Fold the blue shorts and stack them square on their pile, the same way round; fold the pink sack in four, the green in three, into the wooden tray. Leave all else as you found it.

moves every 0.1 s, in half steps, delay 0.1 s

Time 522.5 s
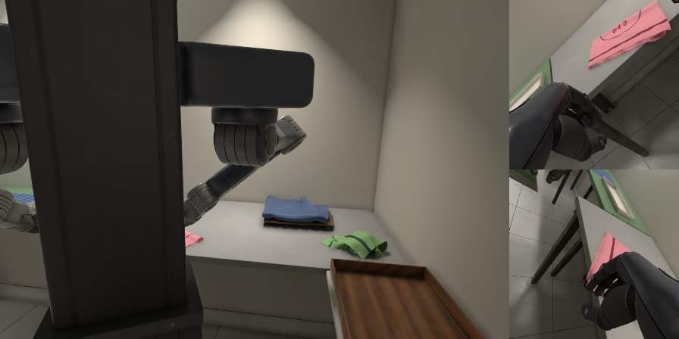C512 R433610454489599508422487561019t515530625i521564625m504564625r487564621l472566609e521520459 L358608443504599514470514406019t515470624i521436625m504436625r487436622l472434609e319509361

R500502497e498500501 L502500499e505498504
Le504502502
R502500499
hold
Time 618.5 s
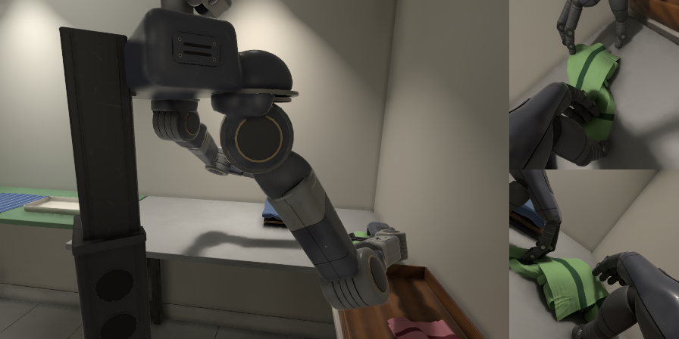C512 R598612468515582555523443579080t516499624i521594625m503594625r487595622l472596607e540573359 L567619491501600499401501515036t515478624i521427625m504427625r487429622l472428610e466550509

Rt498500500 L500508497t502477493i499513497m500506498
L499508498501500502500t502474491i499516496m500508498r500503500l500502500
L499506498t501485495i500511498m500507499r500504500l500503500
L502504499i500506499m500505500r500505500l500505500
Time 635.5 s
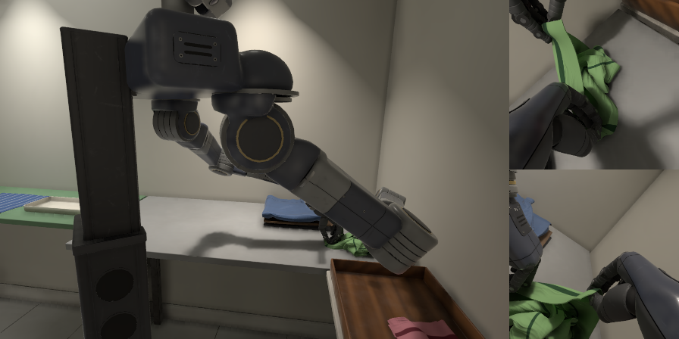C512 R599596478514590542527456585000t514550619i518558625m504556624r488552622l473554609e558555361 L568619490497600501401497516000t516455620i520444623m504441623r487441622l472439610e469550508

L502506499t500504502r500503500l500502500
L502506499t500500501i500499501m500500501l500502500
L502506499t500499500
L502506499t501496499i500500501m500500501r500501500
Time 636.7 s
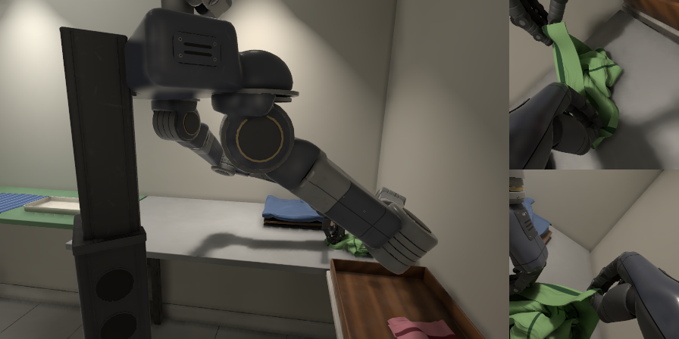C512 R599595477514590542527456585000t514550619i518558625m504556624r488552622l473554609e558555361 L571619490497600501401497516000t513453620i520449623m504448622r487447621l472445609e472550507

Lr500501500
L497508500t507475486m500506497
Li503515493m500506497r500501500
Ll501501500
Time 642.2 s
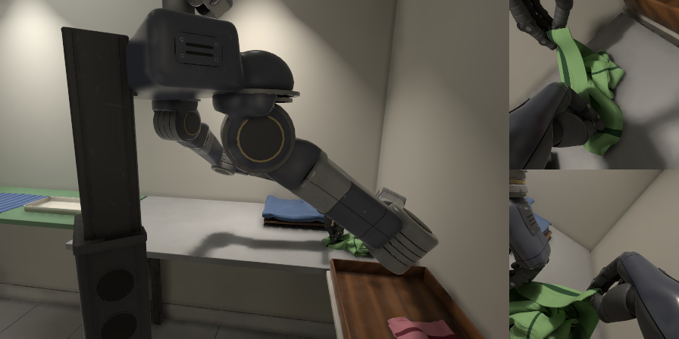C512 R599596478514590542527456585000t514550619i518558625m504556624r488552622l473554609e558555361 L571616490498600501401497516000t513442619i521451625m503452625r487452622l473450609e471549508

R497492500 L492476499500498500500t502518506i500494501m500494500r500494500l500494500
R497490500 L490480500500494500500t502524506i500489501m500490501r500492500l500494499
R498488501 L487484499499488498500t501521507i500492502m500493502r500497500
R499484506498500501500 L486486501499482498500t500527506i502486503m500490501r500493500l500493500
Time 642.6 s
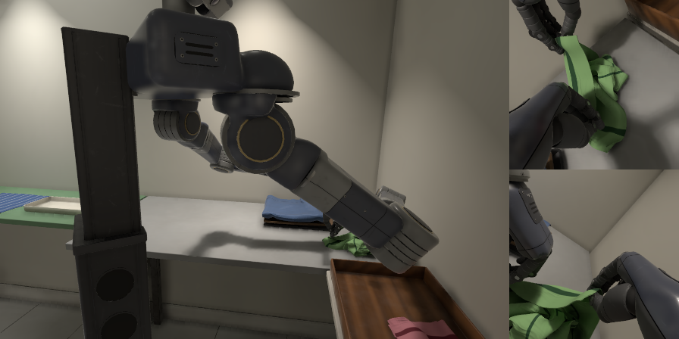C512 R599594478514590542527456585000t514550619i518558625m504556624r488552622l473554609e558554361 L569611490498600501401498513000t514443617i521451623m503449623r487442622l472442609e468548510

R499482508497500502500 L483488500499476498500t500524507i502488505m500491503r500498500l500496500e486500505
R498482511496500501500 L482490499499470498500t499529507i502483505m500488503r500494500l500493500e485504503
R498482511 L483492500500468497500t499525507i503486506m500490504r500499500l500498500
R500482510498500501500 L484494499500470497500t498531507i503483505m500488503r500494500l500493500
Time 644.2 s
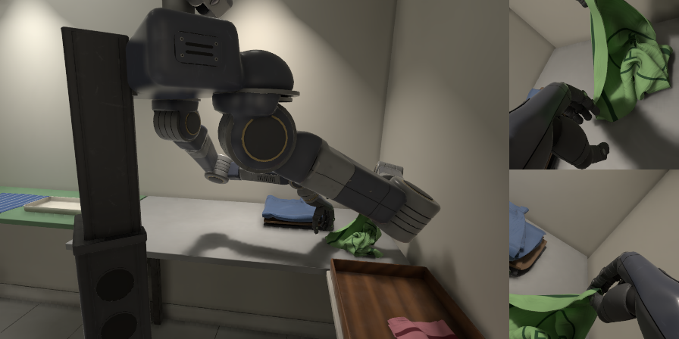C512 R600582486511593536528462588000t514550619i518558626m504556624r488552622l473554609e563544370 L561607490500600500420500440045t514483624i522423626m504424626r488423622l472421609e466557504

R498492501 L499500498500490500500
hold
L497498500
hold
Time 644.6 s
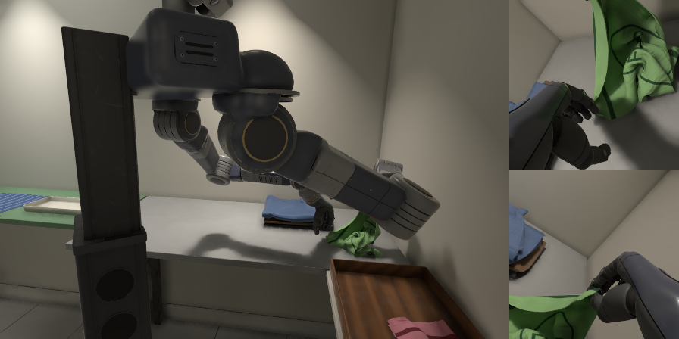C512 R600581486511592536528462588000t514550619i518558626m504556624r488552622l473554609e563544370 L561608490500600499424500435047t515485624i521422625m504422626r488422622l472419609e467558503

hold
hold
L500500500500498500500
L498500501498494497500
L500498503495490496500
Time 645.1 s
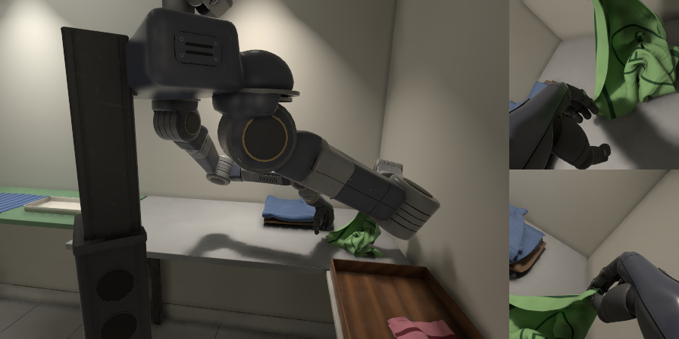C512 R600581486511592536528462588000t514550619i518558626m504556624r488552622l473554609e563544370 L561608491502600498426500433047t515485624i521422625m504422626r488422622l472419609e467558503

L501498504494488495500
L502498506492486493500e499502498
L501498509490482493500i500499500m500499500r500499500l500499500
L501498509490480493500
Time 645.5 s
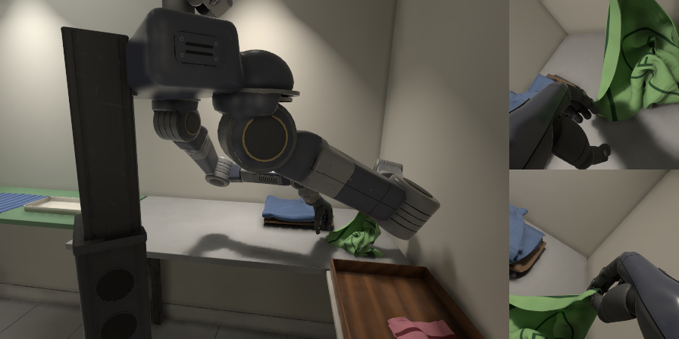C512 R600581486512592536528462588000t514550619i518558626m504556624r488552622l473554609e563544370 L562607492506600493433499426048t515485624i521422625m504422626r487421622l472419609e466559503

L500498507490482493500
L502498506489482491500
L503498508489480491500t500501500
L503500508490482493500
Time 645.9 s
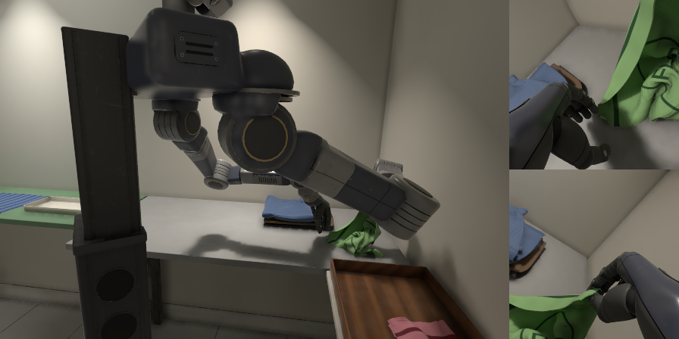C512 R600581486512592536528462588000t514550619i518558626m504556624r488552622l473554609e563544370 L563607494514598486444496417048t515485624i521421625m504421626r487421622l472419609e465562501

L501498509490482493500
L500498507490482493500
L500498507491480491500
L503498508491480491500e500504497
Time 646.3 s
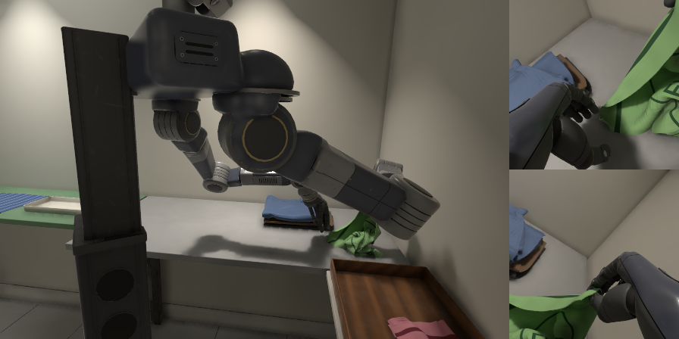C512 R600581486511592536528462588000t514550619i518558626m504556624r488552622l473554609e563544370 L564607496522596481456492411049t515485624i521421625m504421626r487421622l472419609e464564499

L502500506489482491500r500499500
L500500507490484493500
L499498506494486495500
L500498503495490496500
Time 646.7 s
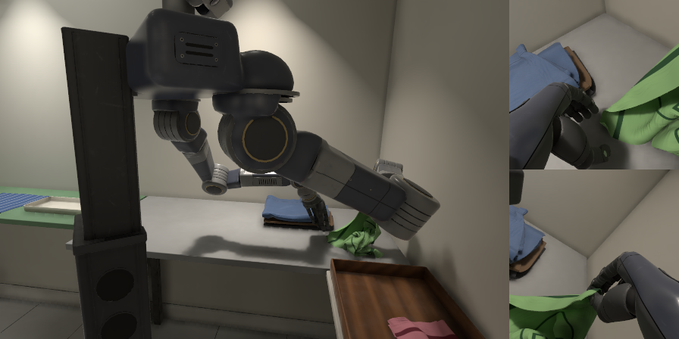C512 R600581486512592536528462588000t514550619i518558626m504556624r488552622l473554609e563544370 L565607497530593478467488406049t515485624i521421625m504421626r487420622l472419609e463565498

L500498500496494498500
L500498500499498498500
hold
hold
hold
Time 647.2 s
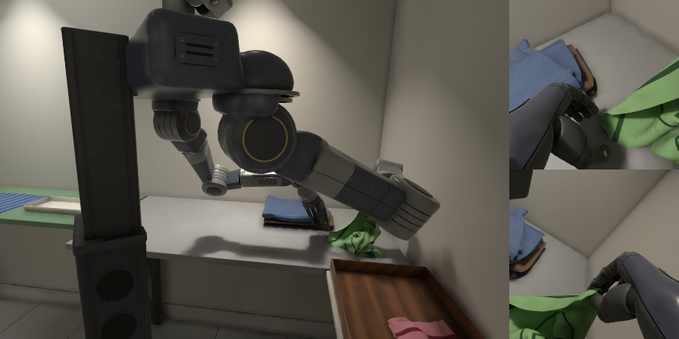C512 R600581486512592536528462588000t514550619i518558626m504556624r488552622l473554609e563544370 L565607497531592477469487406049t515485624i521421625m504421626r487420622l472419609e463566498

R498496497
R498492497
R498488497497500500500
R498486497
R498484497
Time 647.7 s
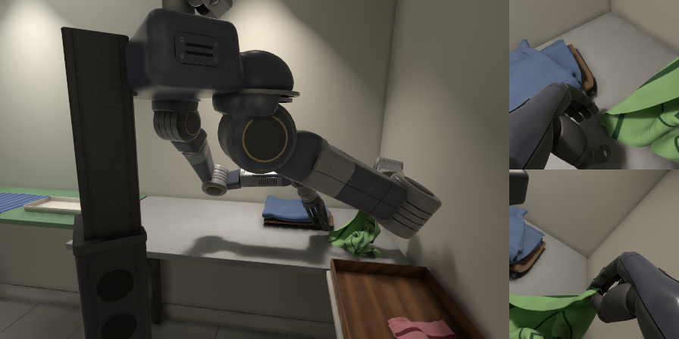C512 R600578486512593535528463589000t514550619i518558626m504556624r488552622l473554609e564543370 L565607497531592477469487406049t515485624i521421625m504421626r487420622l472419609e463566498

R498482497
R498480497e506486498
R498480497
R498482497
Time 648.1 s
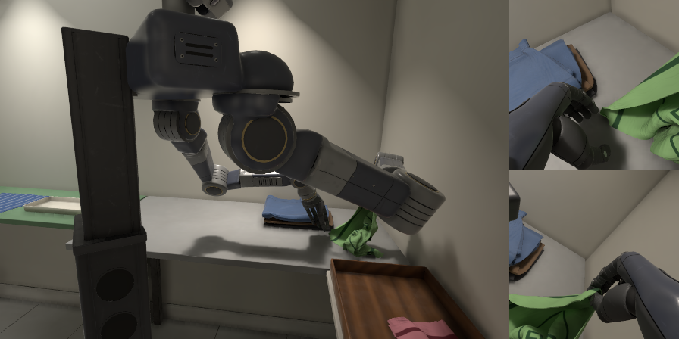C512 R600575485512593535528463588000t514550619i518558626m504556624r488552622l473554609e565541369 L565607497531592477469487406049t515485624i521421625m504421626r487420622l472419609e463566498

R498486497
R498488497
R496492498
R496494498
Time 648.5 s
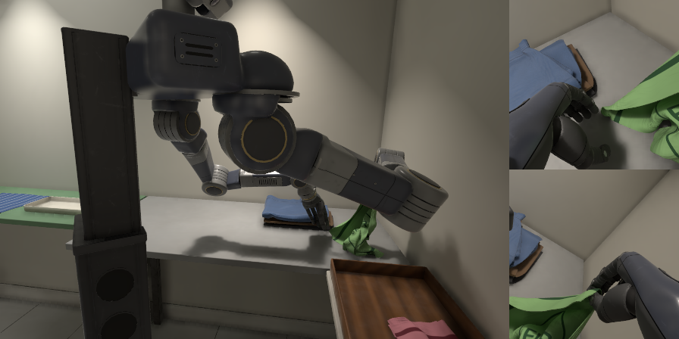C512 R600573485512593535528463588000t514550619i518558626m504556624r488552622l473554609e565540369 L565607497531592477469487406049t515485624i521421625m504421626r487420622l472419609e463566498

hold
hold
hold
hold
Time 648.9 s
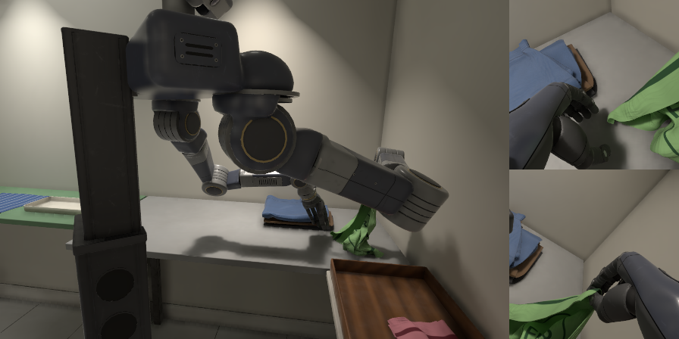C512 R600572485512593535528463588000t514550619i518558626m504556624r488552622l473554609e565540369 L565607497531592477469487406049t515485624i521421625m504421626r487420622l472419609e463566498

hold
hold
hold
hold
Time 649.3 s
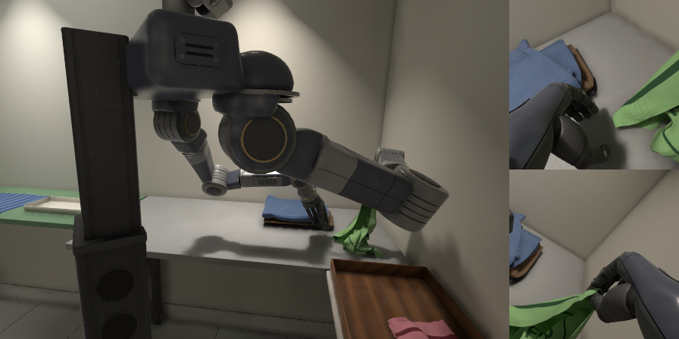C512 R600573485512593535528463589000t514550619i518558626m504556624r488552622l473554609e565540369 L565607497531592477469487406049t515485624i521421625m504421626r487420622l472419609e463566498

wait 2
L502500496503500498500
L505500496506500498500t500501500i500499500m500499500l500499500
L508500494510500497500
L511500495514500495500i500499500m500499500r500499500l500499500
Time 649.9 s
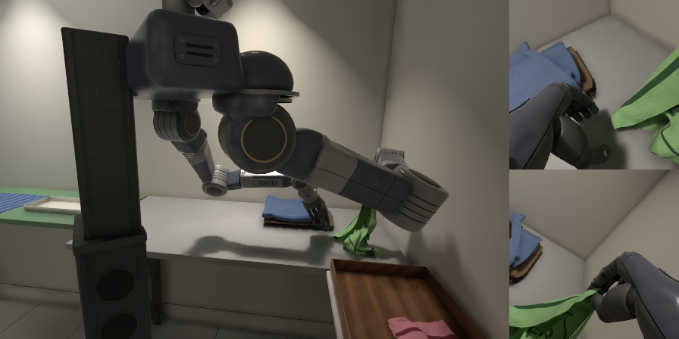C512 R600573485512593535528463589000t514550619i518558626m504556624r488552622l473554609e565540369 L567607497533593481469491405050t515486624i521421625m504420626r487420622l472418609e464566497

L513502491517500493500
L517502490521500492500t500501500i500499500m500499500r500499500l500499500
L517504490521502492500
L516504491521502492500t500502500i500499500m500499500r500499500l500499500e515498494
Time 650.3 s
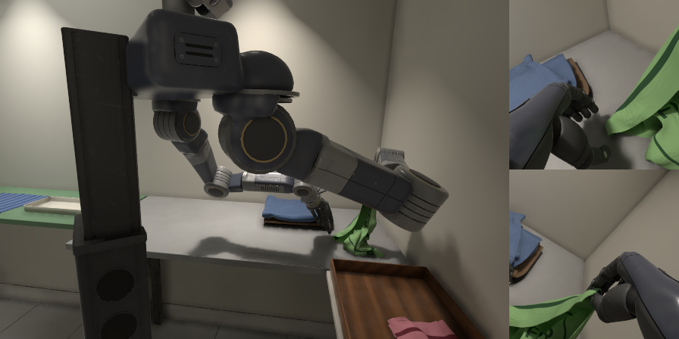C512 R600573485512593535528463589000t514550619i518558626m504556624r488552622l473554609e565540369 L571608496538592496468509406052t515487624i521420625m504419626r487419622l472417609e467567495

L513506491523500491500i500499500e515498494
L511506492523500491500i500499500m500499500r500499500l501499500
L510508493521502492500
L509508491521502492500i500499500r500499500
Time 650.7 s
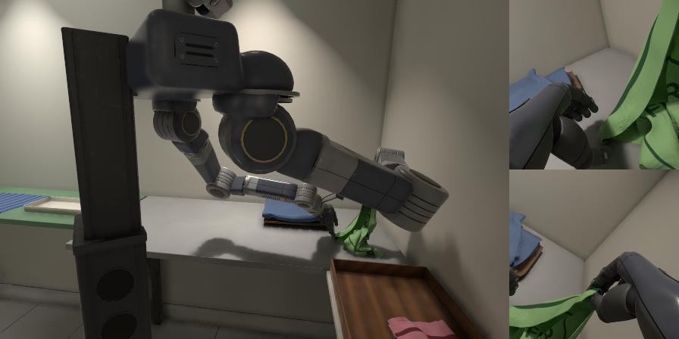C512 R600573485512593535528463589000t514550619i518558626m504556624r488552622l473554609e565540369 L574610495543590509468525408054t515488624i521419625m504419626r487418622l473416609e469567493

L509510491521500492500
L509512491521500492500
L505510494520500493500
L502508496516502495500m500499500l500499500
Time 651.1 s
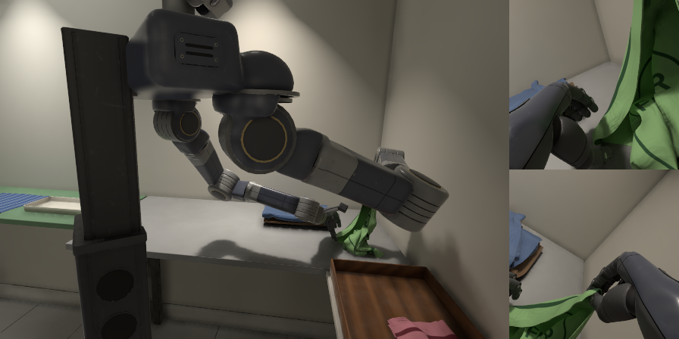C512 R600573485512593535528463588000t514550619i518558626m504556624r488552622l473554609e565540369 L576612494548585523470541414055t515488624i521418625m504419626r487418622l473416609e472568490

L502506496512502496500
L500504497508500497500
L500502497503500498500
L499500498
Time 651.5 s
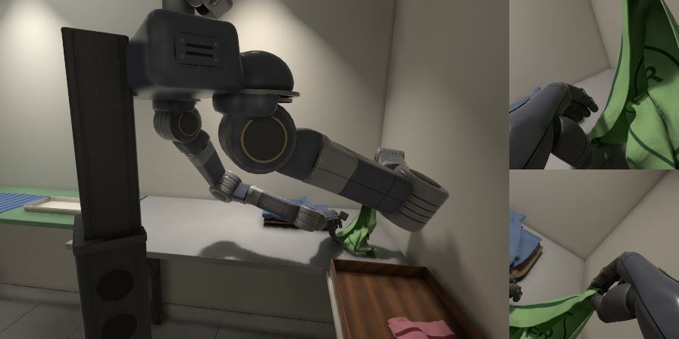C512 R600573485512593535528463588000t514550619i518558626m504556624r488552622l473554609e565540369 L577613494550582528470547417055t515488624i521418625m504418626r487418622l473415609e473568489

hold
hold
L502500503503500500500
L508500507507500500500
L509498509509498499500
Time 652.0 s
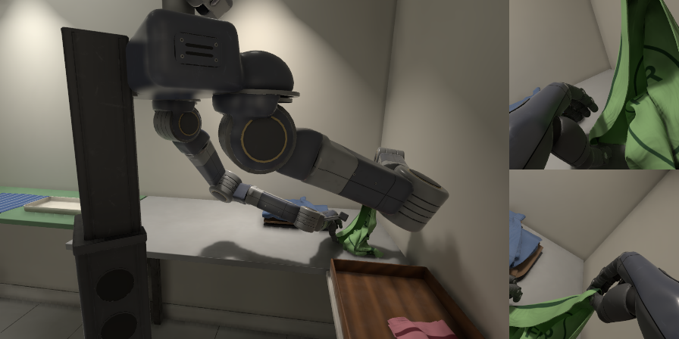C512 R600573485512593535528463588000t514550619i518558626m504556624r488552622l473554609e565540369 L578613494550581529470548417055t515488624i521418625m504418626r487418622l473415609e474568489

L509498509507498500500
L506498508507500500500
L503496510509500499500
L500496510509498499500
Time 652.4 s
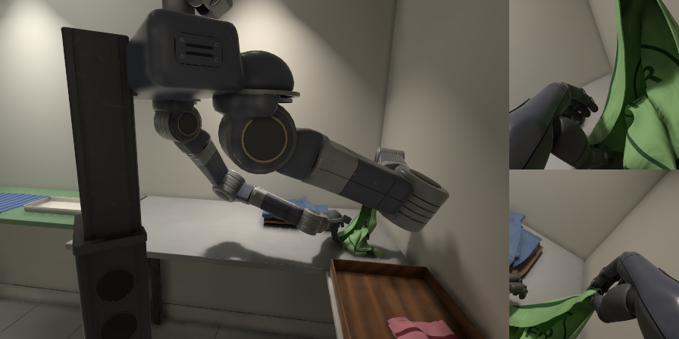C512 R600573485512593535528463588000t514550619i518558626m504556624r488552622l473554609e565540369 L580613497550579535471554421055t515488624i521418625m504418626r487418622l473415609e476567488

L500496510507498500500
L501496509506500498500
L500494510508500497500t500499500m500501500r500503500l500504500
L499492506t501494500i500503500m500502500r500506500l500507500
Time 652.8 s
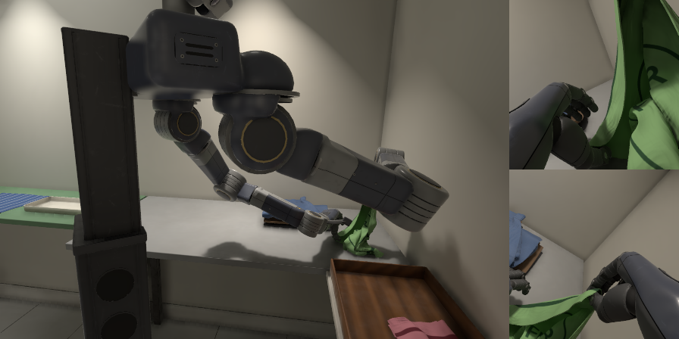C512 R600573485512593535528463588000t514550619i518558626m504556624r488552622l473554609e565540369 L580612499551577539472558423055t515488624i521418625m504418626r487418622l473415609e477567488

L497490500t500497500m500504500r500503500l500502500
L495490496t501493500i500504500m500502500r500504500l500503500
L495490496t500498500i500503500m500503500r500501500l500501500
L496490495t500496500i500503500r500504500l500505500
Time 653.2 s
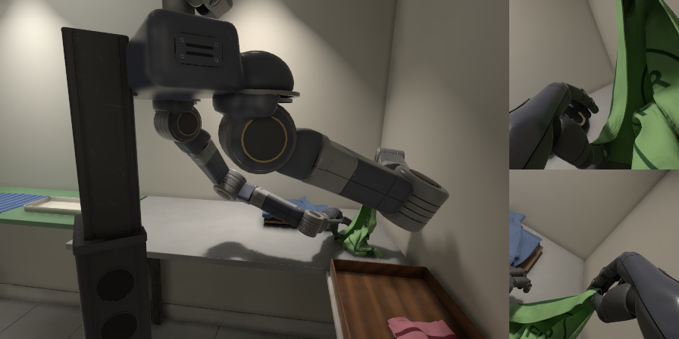C512 R600573485512593535528463588000t514550619i518558626m504556624r488552622l473554609e565540369 L580611499551576540473559424046t515482624i521422625m504421626r487423622l473421609e476567488

L496490495t500489498i500506499m500505499r500504500l500505500e505492504
L496494495t500499500i500501500m500501500r500504500
L496496495t500492499i500505499m500504499r500504500l500504500
L495498494t500502501i500502500m500503500r500501500l500501500
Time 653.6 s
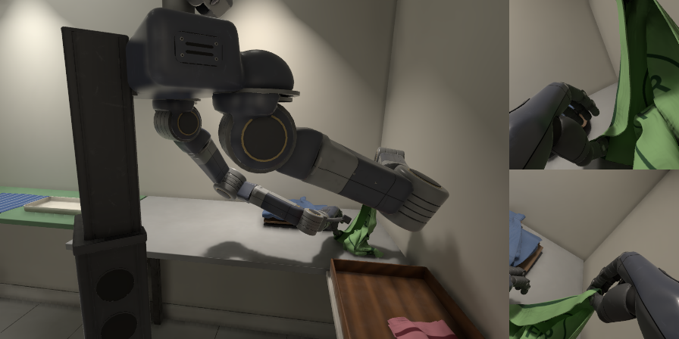C512 R600573485512593535528463588000t514550619i518558626m504556624r488552622l473554609e565540369 L580609498551576540473559424037t515477623i521426625m504424625r487427622l473426609e477566489

L495498494t500497500m500502500r500502500l500502500
L495500494t501487497i500507499m500504499r500503500l500502500
L495498494t500498501i500503501m500504501r500504500l500504500
L495498494i500502501m500504501
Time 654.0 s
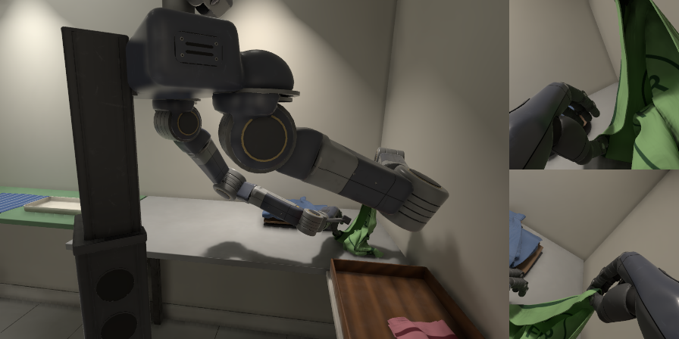C512 R600573485512593535528463588000t514550619i518558626m504556624r488552622l473554609e565540369 L579609497551576540473559424023t516468622i521432624m504429624r487431622l472429609e476566488

L496500495t499503502i500502501m500504501r500504500l500504500
L498500494t500501500r500504500l500504500
L497500492t501491498i500505499m500503499r500505500l500505500
L495502494t500497500i500504500m500504500l500503500
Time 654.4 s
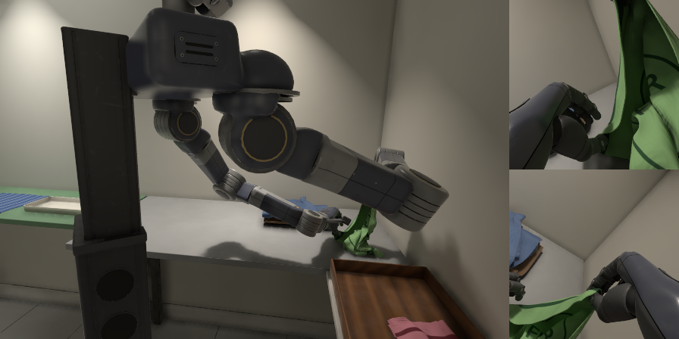C512 R600573485512593535528463588000t514550619i518558626m504556624r488552622l473554609e565540369 L579609496551576540473559424023t515471624i521434626m504433626r487436622l472434609e476567488

L495502494t500495499i500503499m500502499r500504500l500503500
L495502494t501486495i500508497m500505498r500503500l500503500
L495502494t500498500i500504500m500505500r500504500l500504500
L496502495t499502502i500500502m500503501
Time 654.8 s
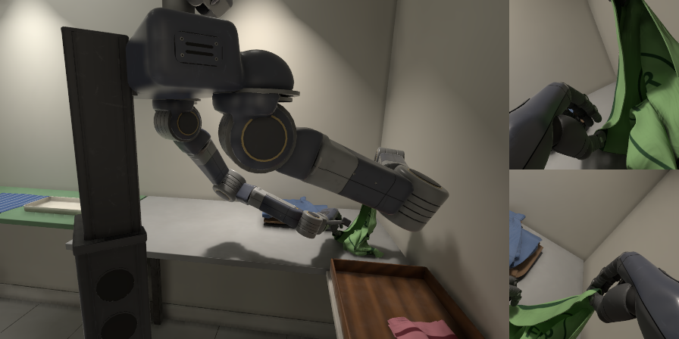C512 R600573485512593535528463588000t514550619i518558626m504556624r488552622l473554609e565540369 L578610495551576540473559424005t516460621i521442623m504438624r487440622l472438609e476567487

L496502495t499505503i500500502m500503501r500506500l500506500
L495502494t500499501i500504500m500505500r500506500l500506500
L495500494t500496500i500506500m500505500r500506500l500506500
Lt500495500i500506500m500505500r500506500l501506500
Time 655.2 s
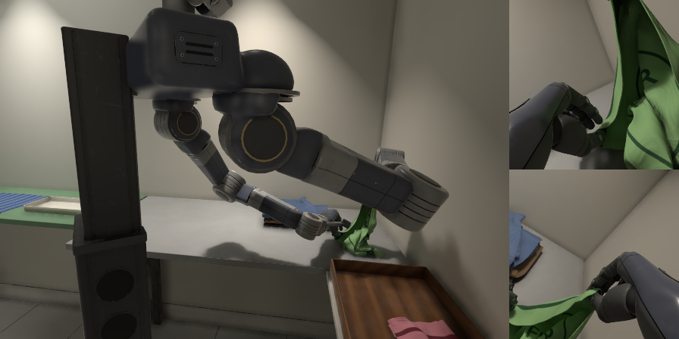C512 R600573485512593535528463588000t514550619i518558626m504556624r488552622l473554609e565540369 L578611493551576540473559424003t515462624i521444626m504444625r487448622l472446610e476568487

Lt500496500i500506500m500505500r500506500l501506500
Lt500496500i500506499m500505500
Lt500494500i500507498m500505500
Lt500493499m500505500
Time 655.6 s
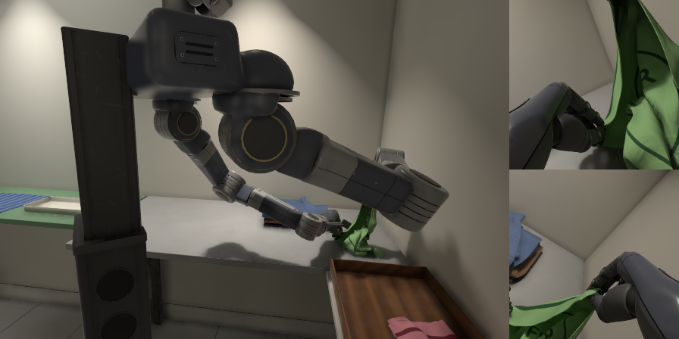C512 R600573485512593535528463588000t514550619i518558626m504556624r488552622l473554609e565540369 L577611493551576540473559424000t515461625i521448626m504449626r487453622l473451610e476568487

Lt501492498m500502499
Lt503478491i498513495m501506496
Lt505465482i497520491m501510494
Lt506460477i497524488m501512493
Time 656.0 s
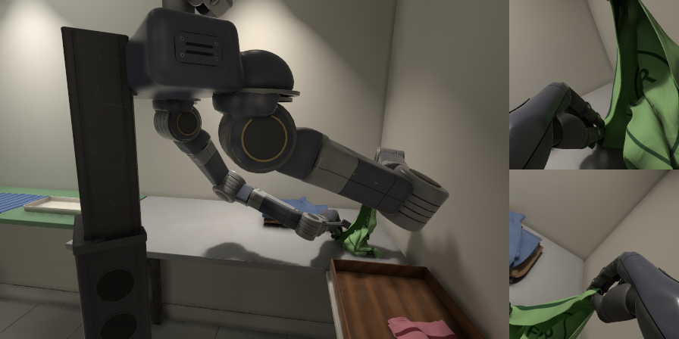C512 R600573485512593535528463588000t514550619i518558626m504556624r488552622l473554609e565540369 L577611493551576540473559424000t514459625i521449626m504451626r487454622l473452610e476568487

Lt506462478m502511494
hold
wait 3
L499500498
L495500494503498500500t504467482i497520491m498509495r500498500l499498500
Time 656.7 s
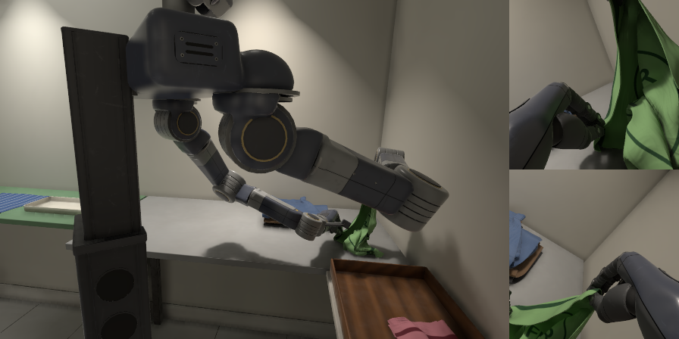C512 R600573485512593535528463588000t514550619i518558626m504556624r488552622l473554609e565540369 L578611493551576540473559424000t515457625i522449626m507452625r487454622l473452610e476568487

L495500489506498501500t502481491i498511495m498504497r500496500l499495500
L493500488508498501500t501503499i499493500m499490500r500490500l499489500
L493502488508498501500t501502500i500498500m501494501r500494500l500495500
L493502488507498502500t501512500i499489499m501486501r500490500l500491500
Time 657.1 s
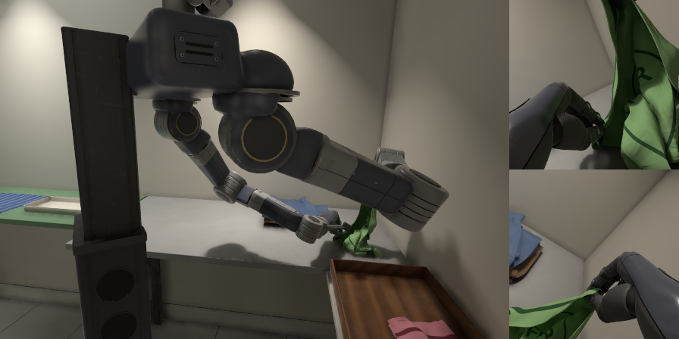C512 R600573485512593535528463588000t514550619i518558626m504556624r488552622l473554609e565540369 L577611491550574545473562426000t515458624i522446626m504447625r487447622l472444609e478568485

L495500489507496502500t500509501i499494499m500495501r500496500l501496500
L498500494506496501500t500512500i499489499m500490500r500492499l501490500
L499500498506498501500t500503500i500497500m500498500r500495500l500495500
L501498502506498501500t500506500i500494501m500493500r500491500l500492500
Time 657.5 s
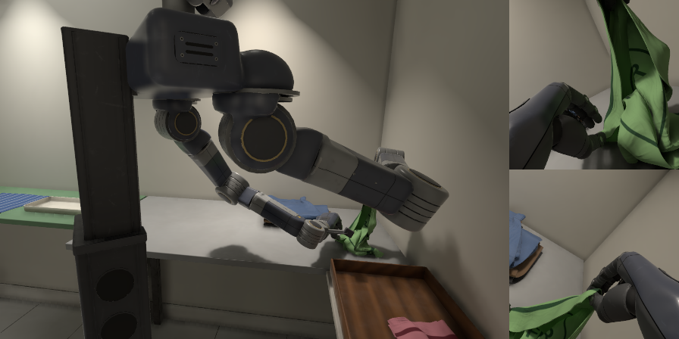C512 R600573485512593535528463588000t514550619i518558626m504556624r488552622l473554609e565540369 L576612490548573550474565429020t515471624i521436625m504436626r487437621l473434610e480568483

L501498502504498499500t500503500i500497501m500497500r500495500l500496500
L501498502504498499500t500506500i500494500m500494500r500493500l500493500
L500498500506498501500t500503500i500498500m500498500r500498500l500498500
L500496500506498501500t500506500i500494500m500494500r500494500l500494500
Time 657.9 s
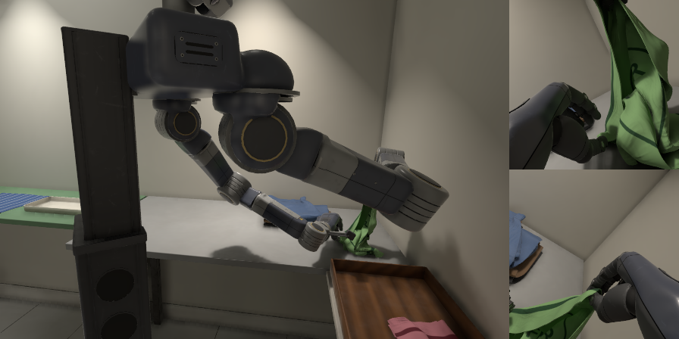C512 R600573485512593535528463588000t514550619i518558626m504556624r488552622l473554609e565540369 L577612490546571553475568431030t515476624i521431626m504431626r487430622l472428610e482568481

L501496502506498501500t500503500i500497500m500497500r500497500l500497500
L501498502504498499500t500506500i500494500m500494500r500494500l500494500
L500498500504498499500t500503500i500498500m500498500r500498500l500498500
L500498500506498501500t500506500i500495500m500495500r500495500l500495499
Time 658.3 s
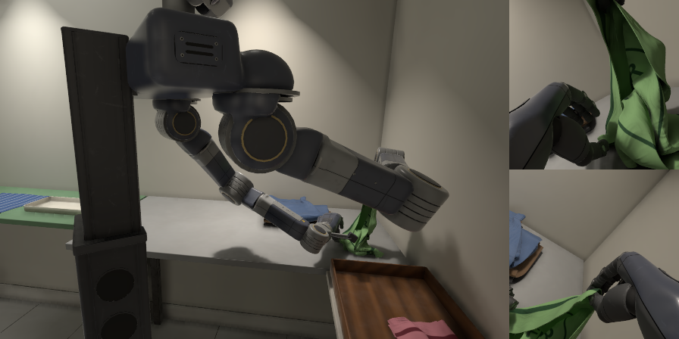C512 R600573485512593535528463588000t514550619i518558626m504556624r488552622l473554609e565540369 L577612491546569556476570433040t515480624i521426626m504426626r487425622l472423610e483568480

L501498502506498501500t500503500i500497500m500497500r500497500l500498499
L501498502506498501500t500506500i500494500m500494500r500494500l500494500
L500498500506498501500l500496500
L498498501503498500500
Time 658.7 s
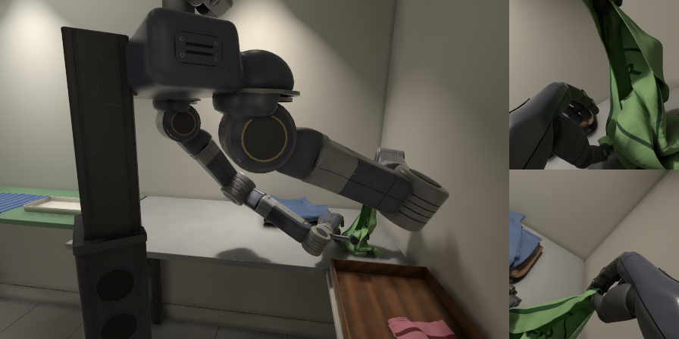C512 R600573485512593535528463588000t514550619i518558626m504556624r488552622l473554609e565540369 L578611491544567560476573436050t515486624i521420626m504420626r487420622l472417609e485567478

L497498500
hold
hold
L493498498
L486494495500502500500l500499500
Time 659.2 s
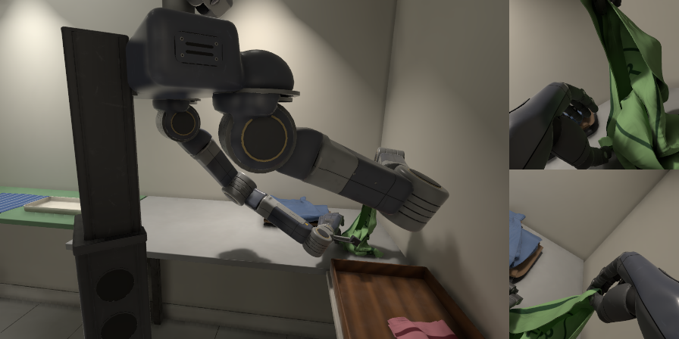C512 R600573485512593535528463588000t514550619i518558626m504556624r488552622l473554609e565540369 L578611491544567560476573436054t515488624i521419626m504419626r487418622l472416609e485567478

L477492492500506500500
L472490488501506502500t500501500i500499500m500499500r500499500
R497498500 L465488486501508502500e473506524
L458488483501510502500
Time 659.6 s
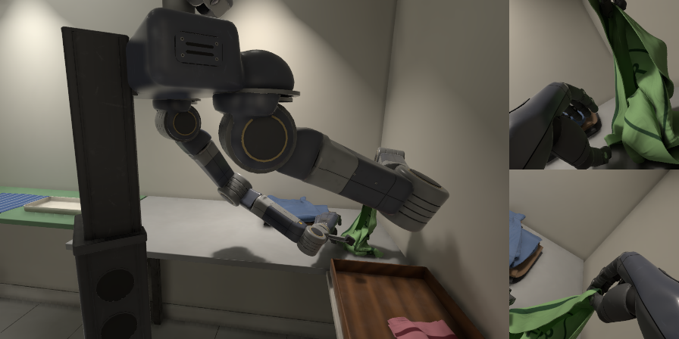C512 R600573485512593535528463588000t514550619i518558626m504556624r488552622l473554609e565540369 L573610489545567559473573437055t515488624i521418626m504418626r487418622l472415609e479569483

L457488485501510502500
L457490485502510503500t500501500i500499500r500499500l500499500
L455492483502510503500
L457492485501510504500m500499500
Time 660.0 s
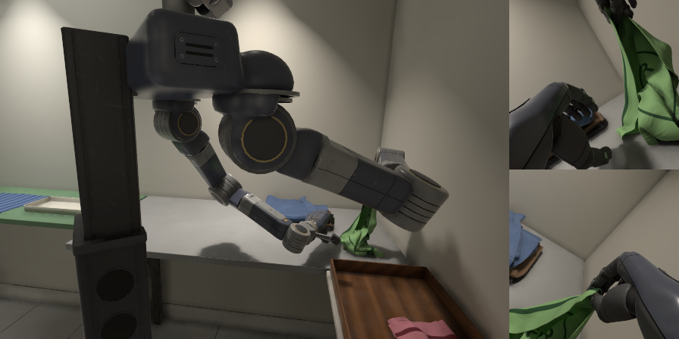C512 R600573485512593535528463588000t514550619i518558626m504556624r488552622l473554609e565540369 L564607485549567556467573440056t515489624i521417626m504418626r487417622l472415609e469571488

L455492486501510504500e466496525
L455492486502512503500i500499500r500499500l501499500
L457492485504512505500t500501500
L457494485502510506500m500499500
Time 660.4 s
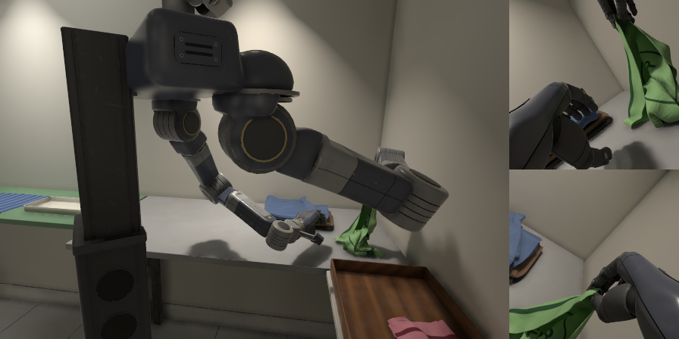C512 R600573485512593535528463588000t514550619i518558626m504556624r488552622l473554609e565540369 L554606482551568552460573444057t515489624i521417626m504417626r487416622l472414609e461570493

L455494486502510506500
L456496487502512506500
L462496488502510506500
L467498489504508505500
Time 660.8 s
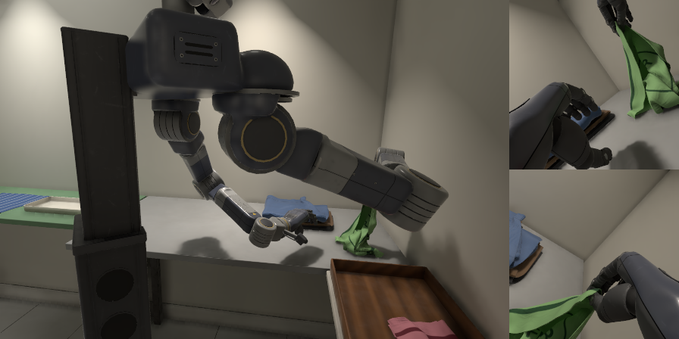C512 R600573485512593535528463588000t514550619i518558626m504556624r488552622l473554609e565540369 L545605479552570549452572449059t515490624i521416626m504416626r487416622l473413609e455567498

L475498493502506503500
L482498496501504504500
hold
L496500498500500500500
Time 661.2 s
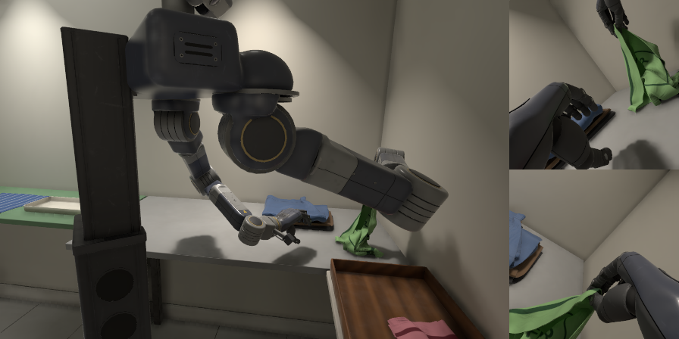C512 R600573485512593535528463589000t514550619i518558626m504556624r488552622l473554609e565540369 L540605477552571547448571452059t515490624i521416626m504416626r487416622l473413609e454566500

hold
hold
L499498498
R499490498e500492503 L499492498e505490504
